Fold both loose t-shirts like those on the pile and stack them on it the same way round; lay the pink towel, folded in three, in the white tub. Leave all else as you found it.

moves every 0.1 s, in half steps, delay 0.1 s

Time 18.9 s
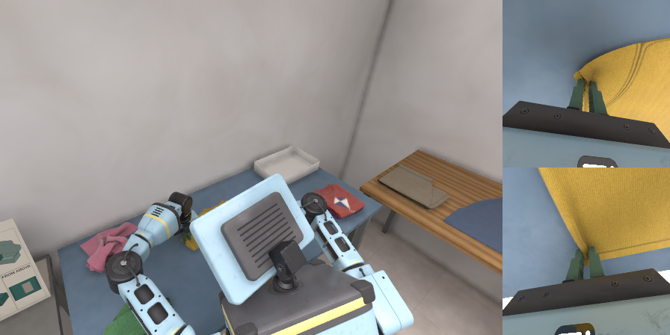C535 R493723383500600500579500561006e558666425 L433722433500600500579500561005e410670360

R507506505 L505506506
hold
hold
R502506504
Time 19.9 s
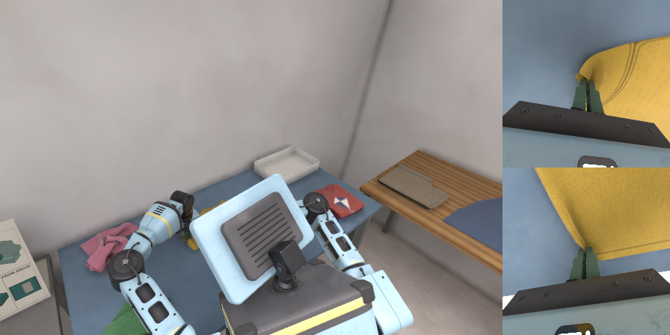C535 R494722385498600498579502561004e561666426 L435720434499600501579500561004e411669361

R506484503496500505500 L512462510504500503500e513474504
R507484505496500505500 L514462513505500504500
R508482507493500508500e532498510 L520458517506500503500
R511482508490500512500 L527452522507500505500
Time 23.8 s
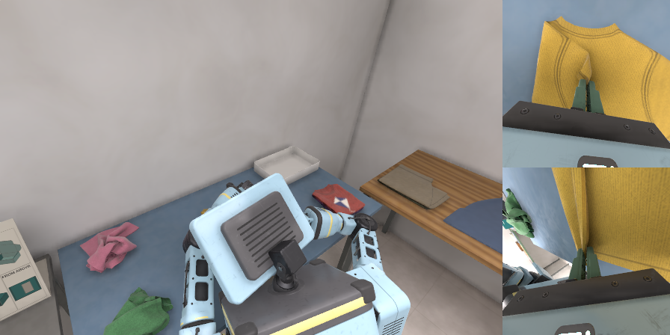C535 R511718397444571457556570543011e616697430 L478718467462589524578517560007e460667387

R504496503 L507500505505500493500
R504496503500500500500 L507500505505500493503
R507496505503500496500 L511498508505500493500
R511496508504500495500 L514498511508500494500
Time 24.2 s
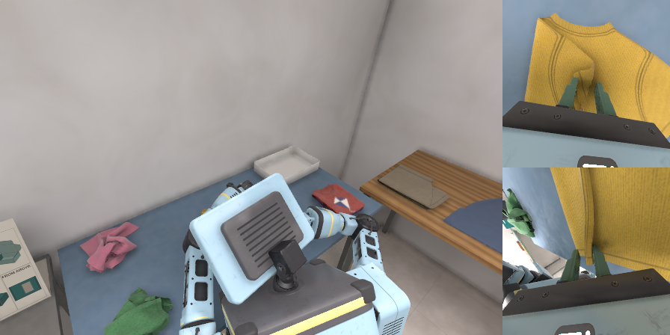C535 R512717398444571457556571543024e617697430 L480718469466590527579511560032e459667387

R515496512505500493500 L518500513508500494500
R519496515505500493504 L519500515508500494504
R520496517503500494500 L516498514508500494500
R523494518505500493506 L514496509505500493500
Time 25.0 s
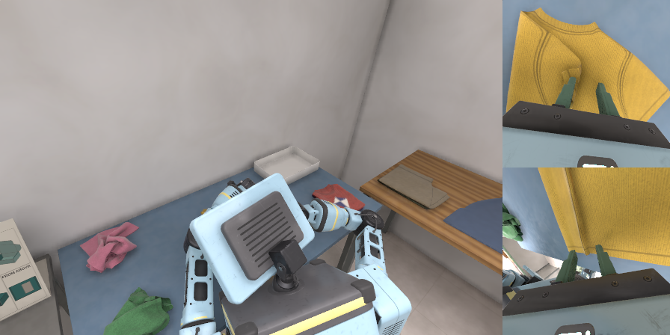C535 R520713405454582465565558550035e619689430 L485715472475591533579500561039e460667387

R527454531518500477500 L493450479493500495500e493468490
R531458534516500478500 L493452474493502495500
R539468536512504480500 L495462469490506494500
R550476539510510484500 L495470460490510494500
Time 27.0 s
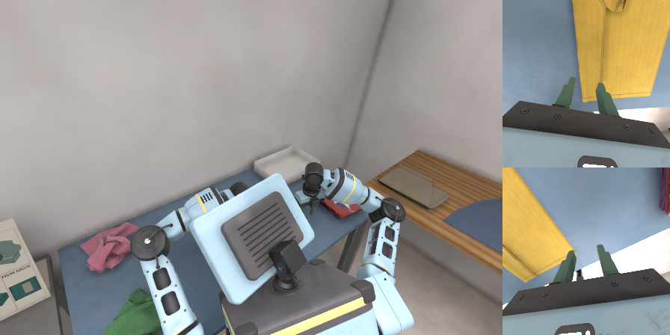C535 R559694445500600500594500535040e627667423 L493692413498600506594500535039e430650369

R453510554 L553512468496500497500
R451510557 L554514470495500498500
R452512559e441494517 L553516472e530518527
R454510555 L552516475496500497500e529526530
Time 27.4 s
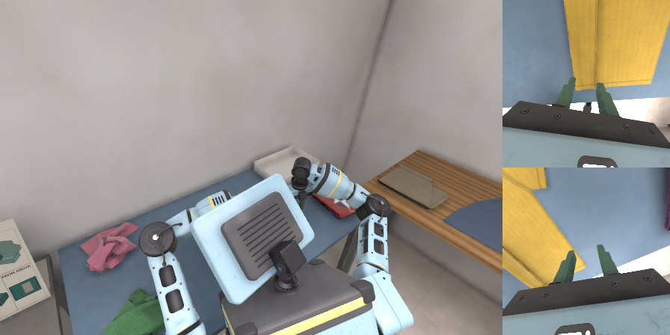C535 R549696457500600499594500535040e616667428 L505695406499600503594500535039e436648371

R457510547 L550516479496500497500
R462510540 L547514482496500497500
R468512534 L546514485497500499500
R469512527 L544514489
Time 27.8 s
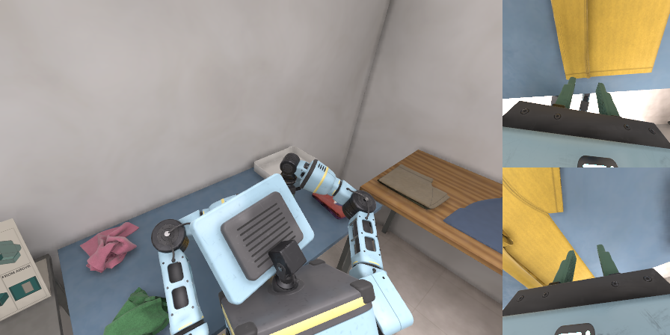C535 R540698467500600499594500535040e604667431 L515698401500600500594500535039e443652377

R469516523 L545516490
R470516520 L545516495
R471518517 L546518497
R471518513 L546518498
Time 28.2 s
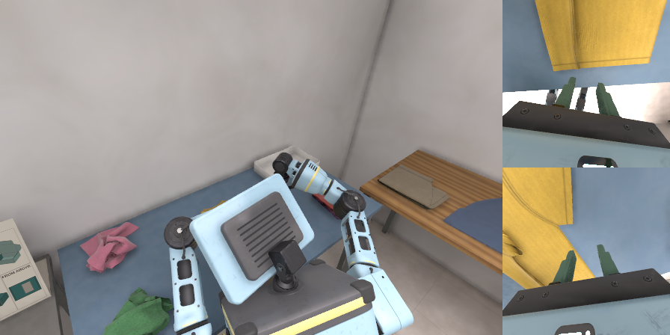C535 R533701473500600500594500535040e595668432 L525701399500600500594500535039e451652380

R470520511 L547518503
R473518509 L541518506e538500507
R482512505 L524512503
L509502500
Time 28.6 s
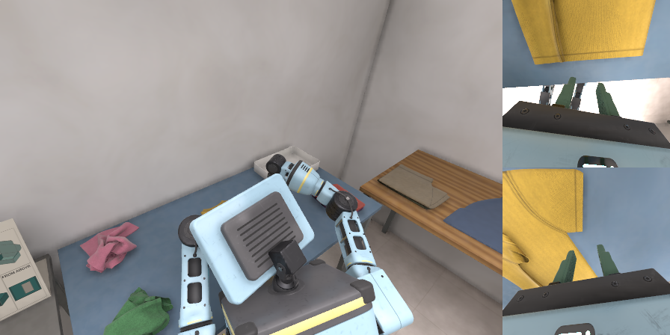C535 R527706475500600500594500535040e589670433 L535705399500600499594500535039e460653382

R500500500
hold
hold
hold
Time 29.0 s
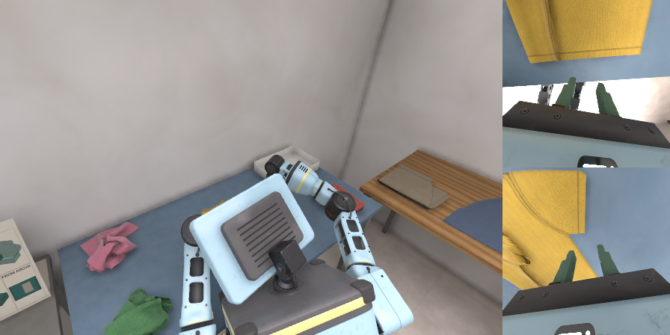C535 R526706475500600500594500535040e588670433 L536706399500600500594500535039e461653382

B500499501
B501495504
B502490509
B503484513
B505479517
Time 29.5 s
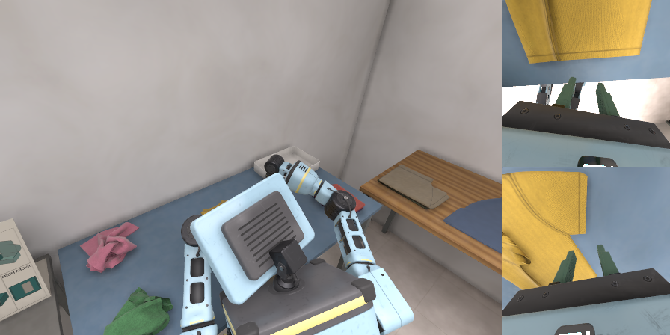C535 R526706476500600500593500536040e588670435 L536705400500600500593500536039e461653382

B506474521
B506470524
B507468526
B508466528
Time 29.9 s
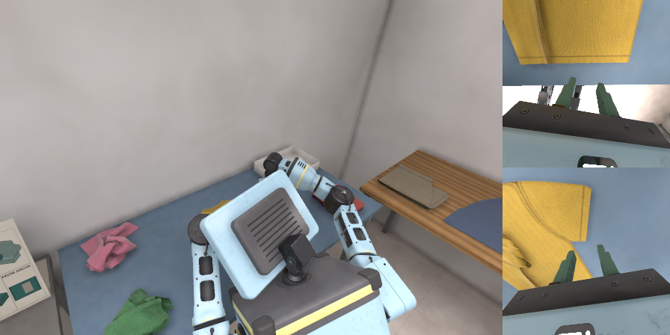C535 R525706481500600500591500542040e589670443 L540706406500600500591500542039e466653383

B508465530
B508464531
B508464530
B508466528
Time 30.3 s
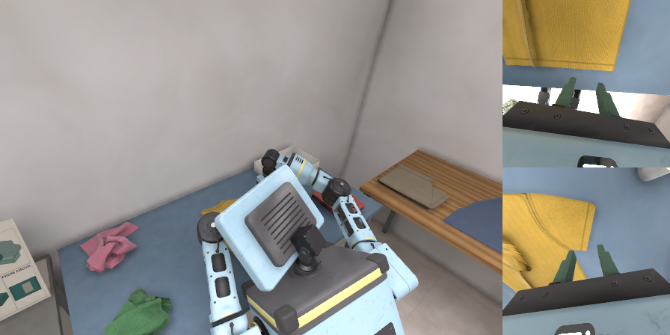C535 R522706488500600500587500550040e590670456 L544706414500600500587500550039e472653385

B507468527
B506471525
B505474521
B505478518
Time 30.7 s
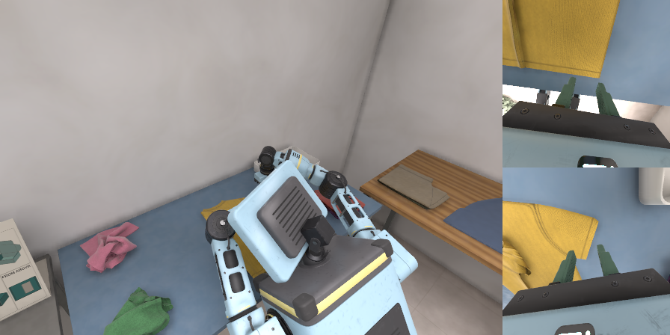C535 R519706494500600500582500557040e589670468 L547706423500600500582500557039e478653388

B504483514
B503489510
B501494505
hold
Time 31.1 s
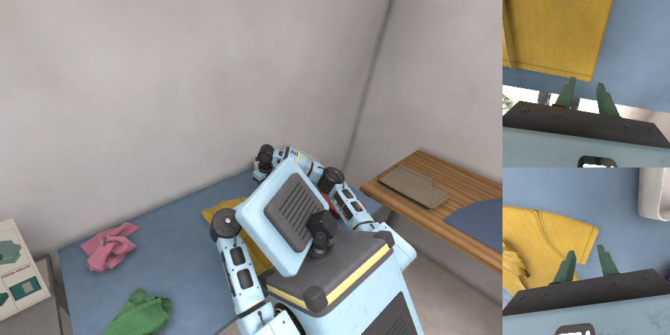C535 R518706497500600500580500560040e589670474 L549706427500600500580500560039e481653389

hold
hold
hold
hold
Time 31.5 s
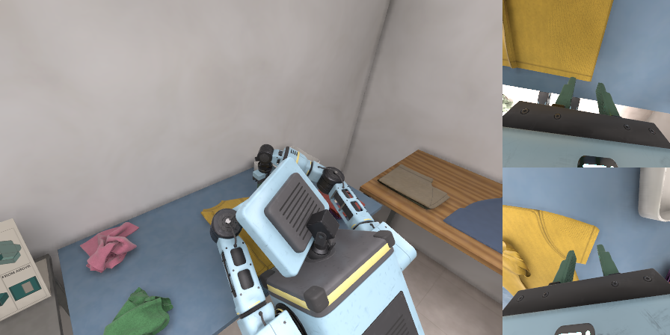C535 R517706497500600500580500561040e589670474 L549706427500600500580500561039e481653389

R504518503500500500497 L503518501
R507536505500500500494 L504536503500500500496
R508542507 L505544504
R508536507 L504540503500500500497
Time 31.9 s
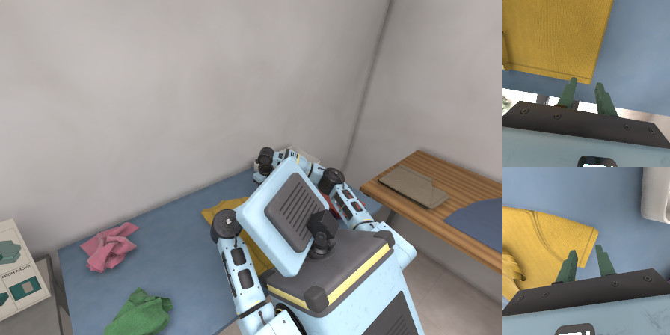C535 R518711498500600500580500561034e590672475 L549711428500600500579500561035e481655390

R506534503 L504536500
R504532503 L502532499
R501530502 L500528500
R500526500500498500497 L500526500
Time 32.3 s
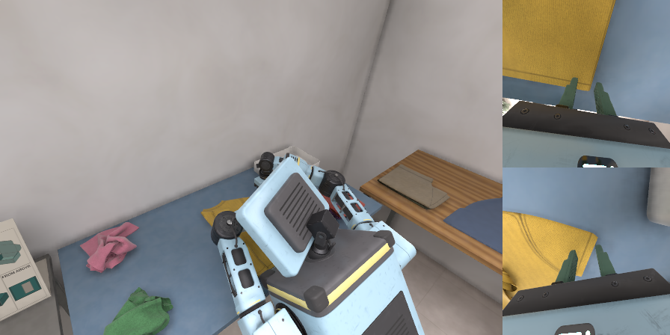C535 R519718499500600500580500561034e592676476 L550718428500600500579500561032e482659392

R500522500 L500524500
R500520500 L502520499
L502512499
R500504500
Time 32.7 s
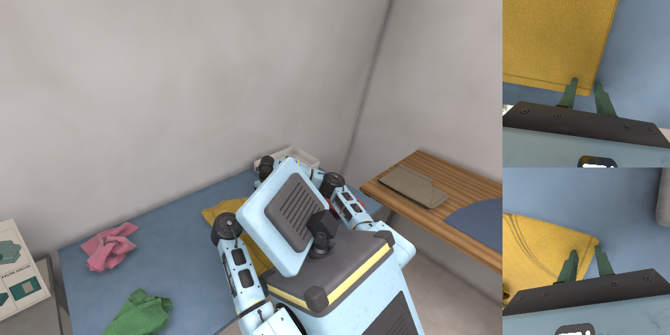C535 R519722499500600500579500561031e593679477 L550722428500600500579500561032e481661393

hold
hold
R499506498500500500495 L499508498499500498495
R496506497500500500490 L496506497499500498490e495494496
R495506496 L495506496e495494496
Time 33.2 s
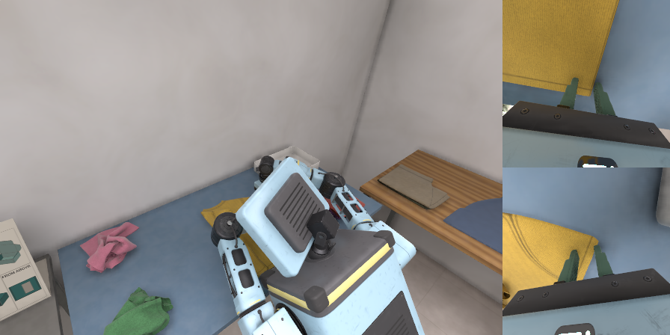C535 R519722499500600500579500561023e593679477 L549722428500600499579501561023e481661393

R495506496499500498495 L496506497502500499494e494498497
R494506497 L495506496e495502498
R494506497500500500495 L496506497500500500496
R495506496 L494506497
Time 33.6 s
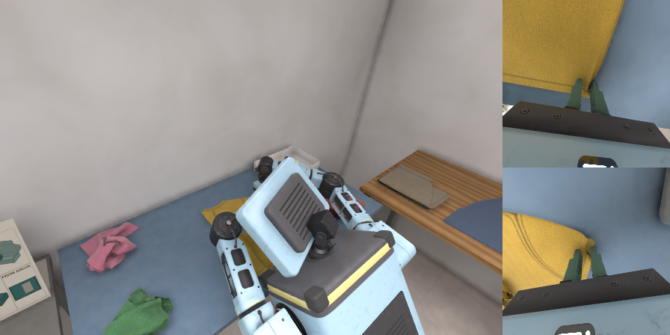C535 R518722498500600500579500561012e592679477 L549722427500600500579500561013e481660392

R496506497500500500494 L494506497499500498494
R494506497497500499494 L493506495499500498494
R494506497 L493506495
R495506496
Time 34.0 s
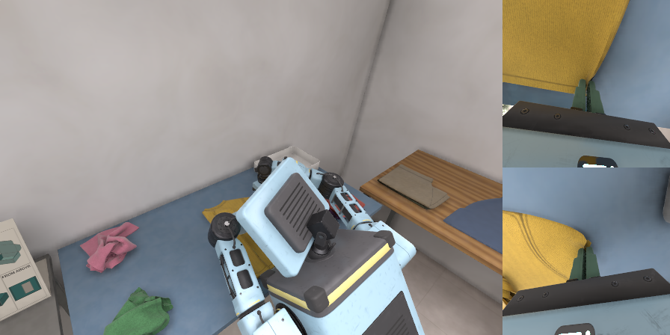C535 R517722497500600500579500561003e591679476 L548722426500600500579500561005e479660391

hold
hold
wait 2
R496488497503500501500e504484498 L496498497501500497500
R494470497504500503500 L495488498502500495500
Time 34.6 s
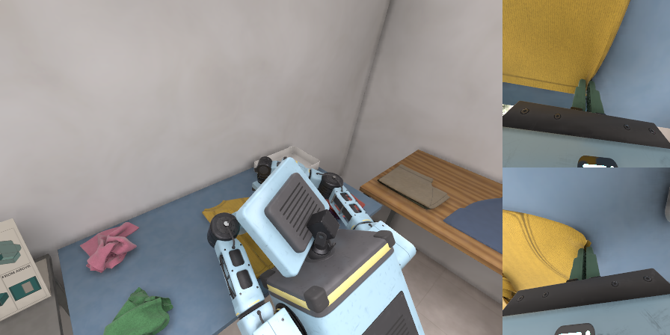C535 R517722497500600500579500561003e591679476 L548722426500600500579500561005e479660391

R490456494505500504500 L494478497503498494500
R487452489505500504500 L495474494505500493500
R485452488504500503500 L493474495504500491500
R479450486504500503500 L490474494504500491500
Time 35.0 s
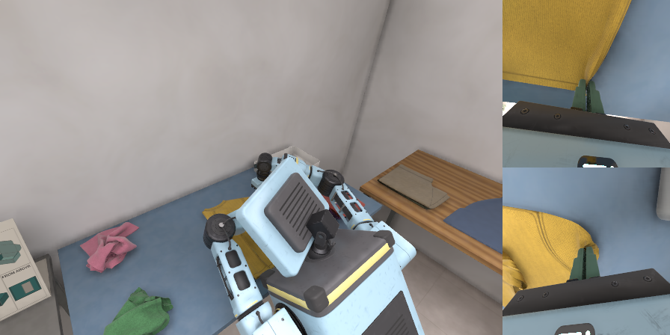C535 R515715495497600503579500561003e590674476 L546718425505600503579495561005e475659389

R472448481506500503500 L486474491505500488500
R467446475508500507500 L484472486507500487500
R459448469508500507500 L480472483506500486500
R455450465510500506500 L477474482508500485500
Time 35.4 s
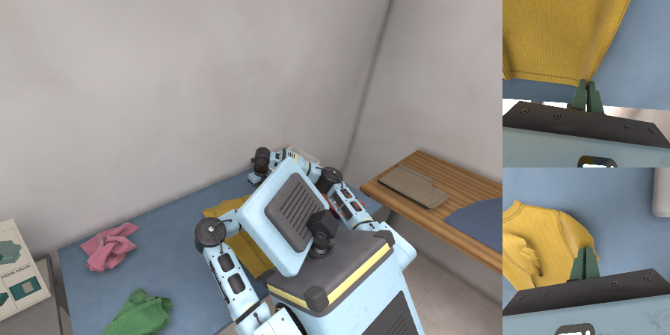C535 R510703491494600507579500561003e586669473 L544712423513599507578486560005e468659384

R455460465510500506500e470468477 L477480482506500486500
R455466465508500507500 L477484482507502487500
R456472467507500505500 L477486482507502487500
R456476467507500505500 L477486482505500488500
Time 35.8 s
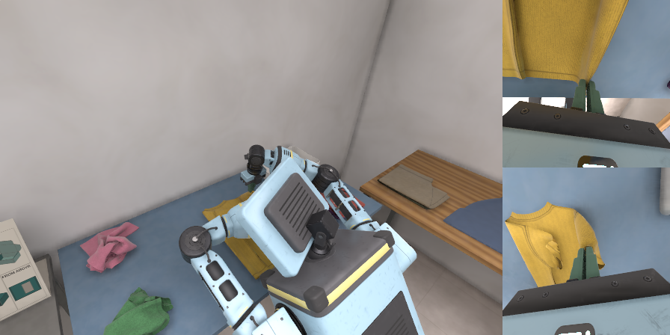C535 R500694484489598514579500561003e579662468 L539708419523596512577474559005e458661376

R456484467507498505500 L477490482505500488500e465508462
R456488467508500507500 L480494483507502487500
R456496467508500507500 L479498482506502486500
R456504467508500507500 L477502482506500486500
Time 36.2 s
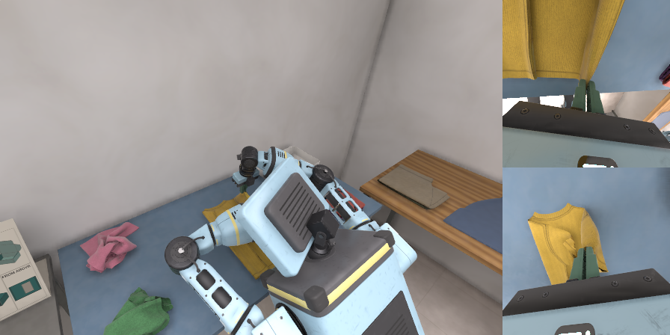C535 R490690476485597519579500561003e572660463 L534705416532593517574464557005e450664368

R456510467508500507500 L478504484507500487500
R456514467508500507500 L478504484507502487500
R458518468508500507500 L480506483506502486500
R457522468508500507500e471502479 L479510482506502486500
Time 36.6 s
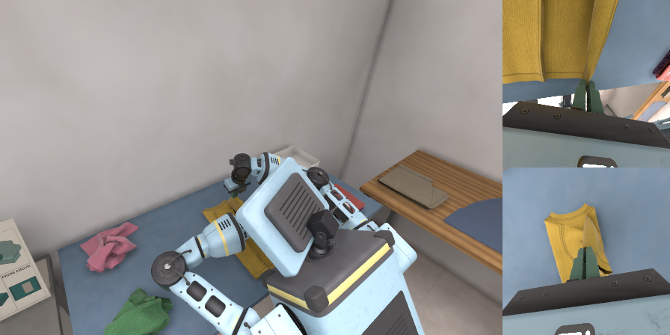C535 R481692469481595525579500561003e566661459 L529706412541588521570454554005e442670359

R455528465508500507500 L477512482509502486500
R454534463508500507500 L477514482509500486500
R456544467508498507500 L477518482508500485500
R460548471508498507500 L481522485508502485500
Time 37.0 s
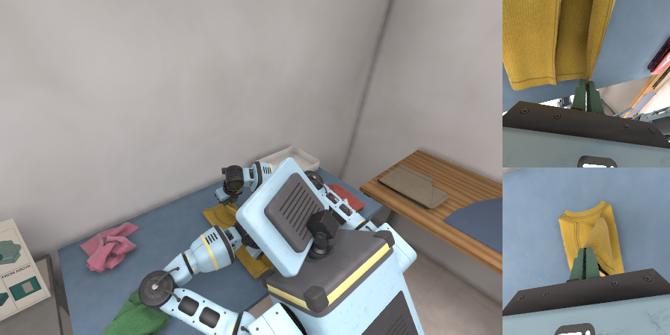C535 R471698461476592531579500561003e559663454 L524708408551582526566444550005e436678348

R470546477507500505500 L486520489507502487500
R480542483506500503500 L491518491504502491500
R485540488506500503500 L492518493504502491500
R486538489505500504500e496512497 L495518494504502491500
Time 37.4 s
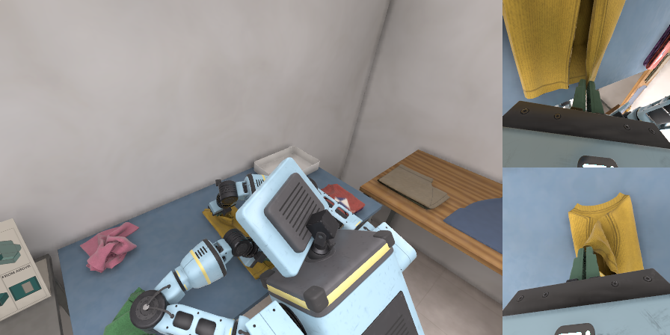C535 R464708456473589536579500561003e555668452 L521713406558576529560435547005e432686339

R489538492505500504500 L495516496505500493500
R495532494505500504500 L496514497505500493500
R498520496 L497510499
hold
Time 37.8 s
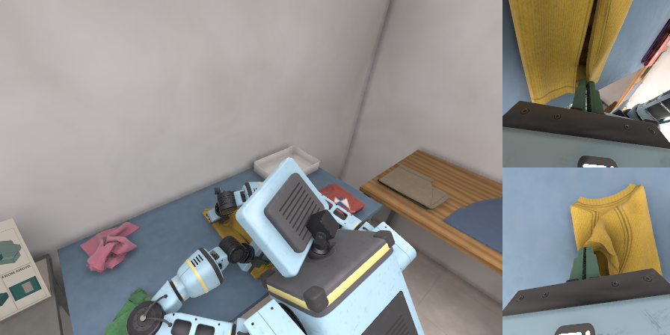C535 R462716454470587539579500561003e553671451 L520716405563571532557430544004e432691333

hold
hold
hold
R508504507 L507502505
R514504511500500500511 L514506511500500500507
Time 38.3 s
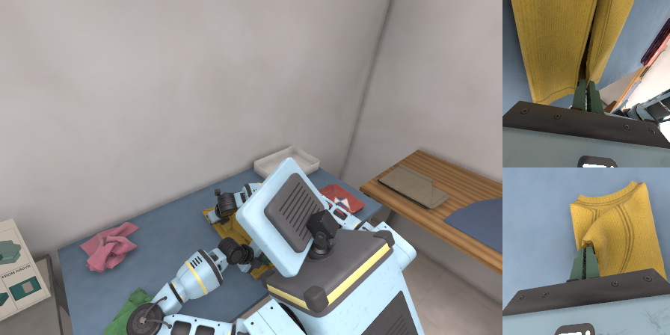C535 R462716454469587539579500561003e554671452 L520717405563570532556430543004e431692333

R512504510
hold
hold
R499500498502500499514 L500498500499500498510
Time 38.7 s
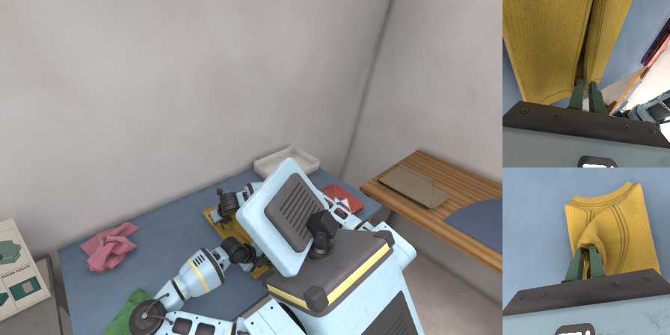C535 R464717456469587539579500561014e556671454 L521718406563570532556430543011e432692335

R500500500 L500498500
R500498500500500500503 L496498497500500500500e499492494
R497496499 L492498493500498504500
R496492497 L486496489498498510504
